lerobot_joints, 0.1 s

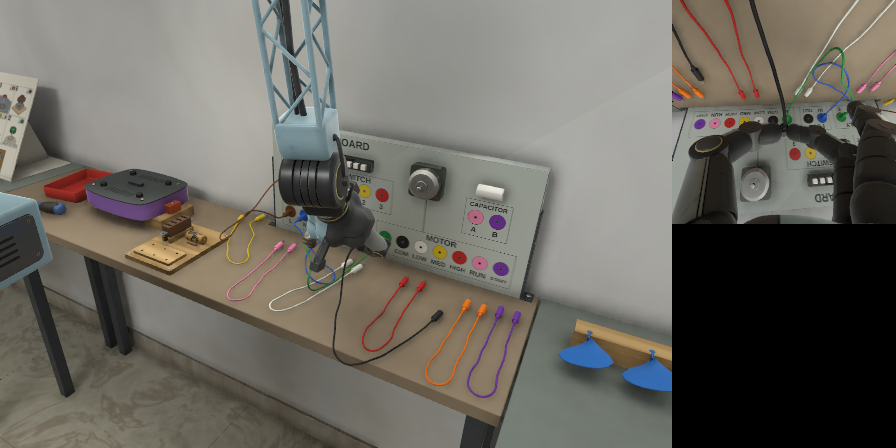R joints 45 47 2 125 -46 -36 -74, 614 -358 143, 68 -4 -73, 17 98 10, 5, tips 0 -15 158, 30 91 178, 0 13 162, -30 91 178. Torso joints 645. Camera -171 -590 601, 84 29 -45, 34 -94 2
{"j1.pos": 44.9, "j2.pos": 46.8, "j3.pos": 1.7, "j4.pos": 124.8, "j5.pos": -46.0, "j6.pos": -35.9, "j7.pos": -74.0, "grip.pos": 3, "thumb_x.pos": 0.0, "thumb_y.pos": -15.2, "thumb_z.pos": 157.9, "index_x.pos": 30.3, "index_y.pos": 91.5, "index_z.pos": 177.5, "middle_x.pos": 0.0, "middle_y.pos": 13.1, "middle_z.pos": 161.8, "ring_x.pos": -30.3, "ring_y.pos": 91.3, "ring_z.pos": 177.6, "t1.pos": 644.7}

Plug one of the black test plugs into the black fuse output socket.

{"j1.pos": 39.7, "j2.pos": 50.4, "j3.pos": 1.8, "j4.pos": 123.3, "j5.pos": -39.4, "j6.pos": -36.8, "j7.pos": -75.9, "grip.pos": 0, "thumb_x.pos": 0.0, "thumb_y.pos": -6.2, "thumb_z.pos": 151.8, "index_x.pos": 30.3, "index_y.pos": 90.9, "index_z.pos": 177.5, "middle_x.pos": 0.0, "middle_y.pos": -2.9, "middle_z.pos": 151.8, "ring_x.pos": -30.3, "ring_y.pos": 91.3, "ring_z.pos": 177.6, "t1.pos": 644.7}
